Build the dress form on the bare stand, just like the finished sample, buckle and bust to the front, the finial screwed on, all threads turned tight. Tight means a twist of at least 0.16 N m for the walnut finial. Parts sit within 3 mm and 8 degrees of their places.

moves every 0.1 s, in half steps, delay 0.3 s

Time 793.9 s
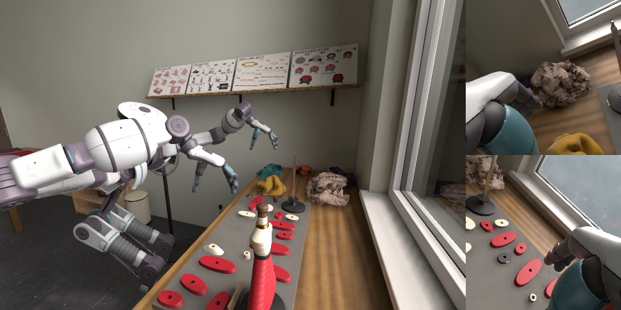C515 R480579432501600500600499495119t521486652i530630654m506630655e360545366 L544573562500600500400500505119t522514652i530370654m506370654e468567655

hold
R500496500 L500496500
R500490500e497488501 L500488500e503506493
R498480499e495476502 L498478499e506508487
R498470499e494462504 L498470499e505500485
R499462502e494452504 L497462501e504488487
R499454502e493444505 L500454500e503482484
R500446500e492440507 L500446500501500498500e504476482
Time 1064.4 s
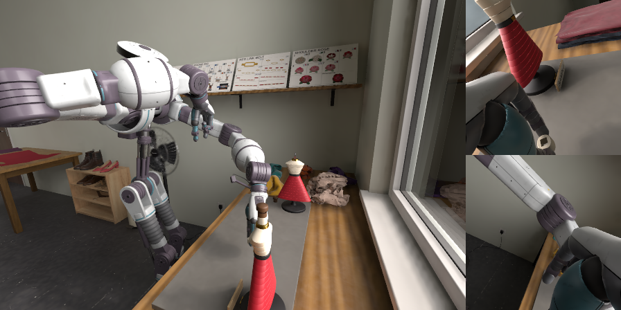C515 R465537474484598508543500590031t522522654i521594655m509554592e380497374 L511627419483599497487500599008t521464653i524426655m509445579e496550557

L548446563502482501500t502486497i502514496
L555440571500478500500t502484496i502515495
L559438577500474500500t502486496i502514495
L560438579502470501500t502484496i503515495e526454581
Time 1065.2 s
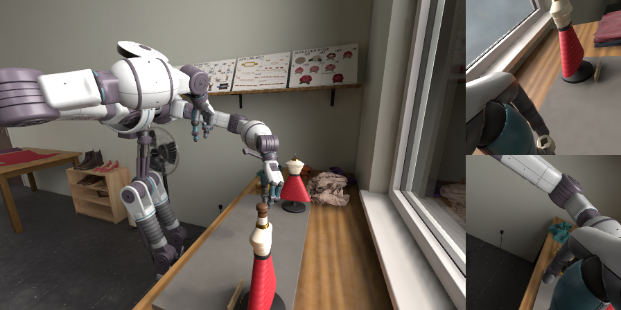C515 R466537474484598508543500590031t522522654i521594655m509554592e380497374 L532602446484599494465500594008t521463653i524426655m509444579e507537585

L560438578502466501500
L560438578500464500500
L560436575500464500500
L560434575502466501500e499456553
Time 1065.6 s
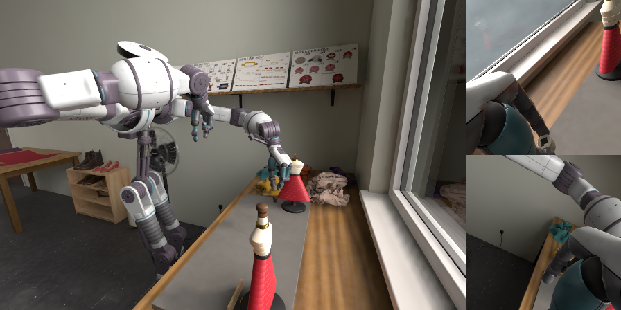C515 R465537474484598508543500590031t522522654i521594655m509554592e380497374 L545590461485598490444500583008t521463653i524426655m509444579e510528601

L560434575503468499500e499452548
L560436575503468499500t503485496i502514495e497456547
L557442576502470501500t503487497i502513496e496466545
L558444579500474500500t502489497i501511496e494468546
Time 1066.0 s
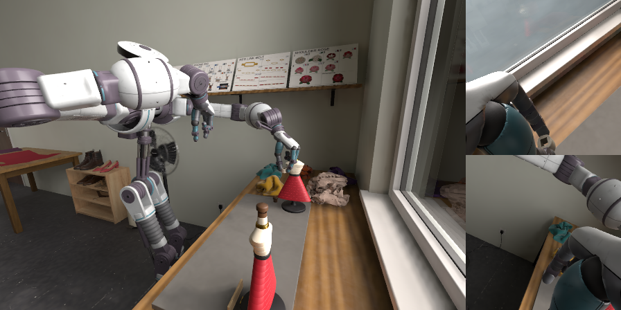C515 R465537474484598508543500590031t522522654i521594655m509554592e380497374 L557577477488598486425500566008t521463653i524426655m509444579e511521613

L551454575500478500500t501491498i501509497m500500499e493472543
L540472565500484500500t501492498i501507498
L528488549502490501500
L519494535503494499500
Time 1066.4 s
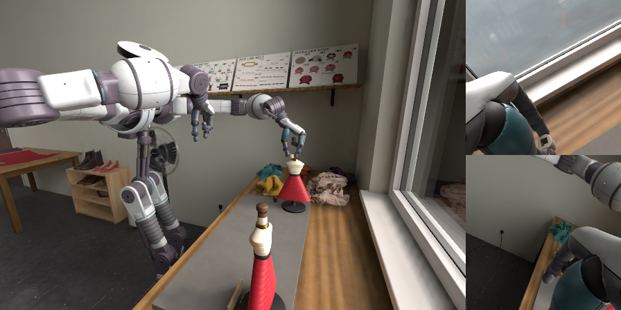C515 R465537474484598508543500590031t522522654i521594655m509554592e380497374 L568566490491598484414500551008t522464653i524426655m509444579e510513623

L507498517501496498500
hold
hold
hold
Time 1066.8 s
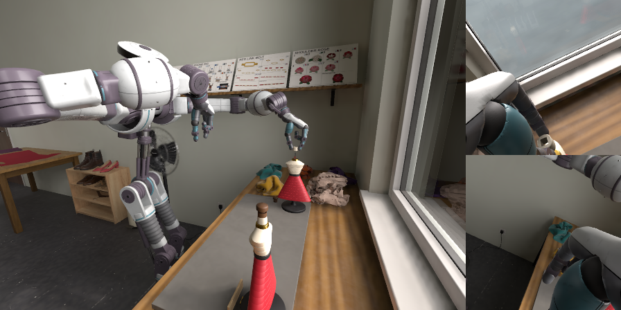C515 R465537474484598507543500590031t522522654i521594655m509554592e380497374 L576560504493598484409500541008t522464653i524425655m509444578e508511629

hold
hold
L499506502500498500500
L498512504500496500500
L499518502
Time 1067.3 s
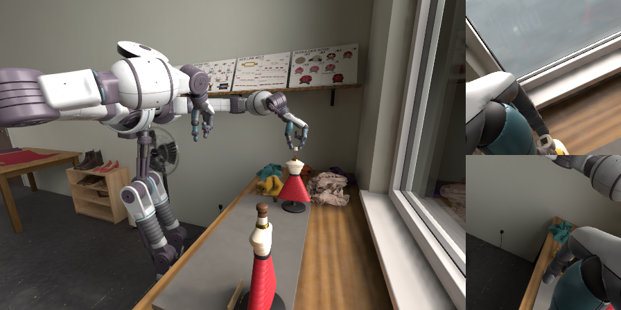C515 R465537474484598507543500590031t522522654i521594655m509554592e380497374 L576560504493598484408500540008t522464653i524425655m509444578e508511630

L502518501500498500500
L500520500
L500522500
L500524500
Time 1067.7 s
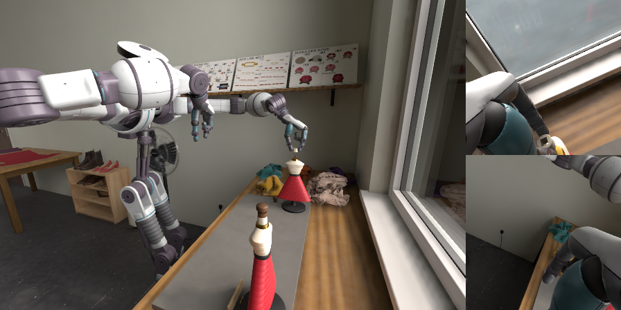C515 R465537474484598507543500590031t522522654i521594655m509554592e380497374 L576563504494598483408500538008t522464653i524425655m509444578e508512630

L500526500e498506499
L500526500
L500522500
L500520500
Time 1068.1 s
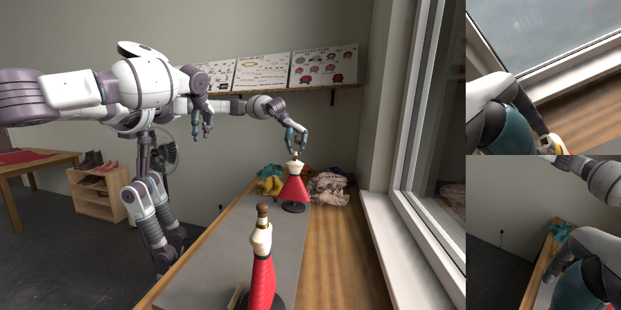C515 R465537474484598507543500590031t522522654i521594655m509554592e380497374 L576567504493598483408500538008t522464653i524425655m509444578e508515630

L500516500
L502508501
Lt501491498i502510497m500500501
Lt501489497i502512496
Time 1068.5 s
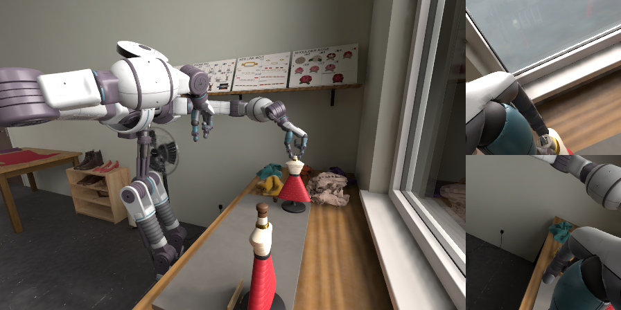C515 R465537474484598507543500590031t522522654i521594655m509554592e380497374 L576572504494598483408500538008t522464653i524426655m509444578e508516630

Lt501487497i502513496
Lt500489498i501510497
Lt500496499i500503499
L500504500t500501500i500499500
hold
L500500500t500501500i500499500
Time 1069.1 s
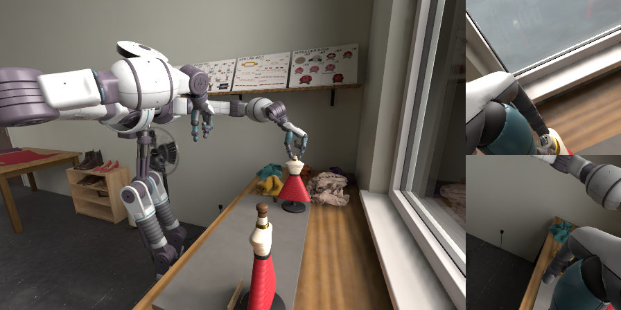C515 R465537474484598507543500590031t522522654i521594655m509554592e380497374 L576572504494598483408501538008t522464653i524426655m509444579e508517630

L500490500i500499500
L499478502t500503500i500497500
L499468502t500507500i499491500m500500502
L500462500t500509500i498488500m500504505
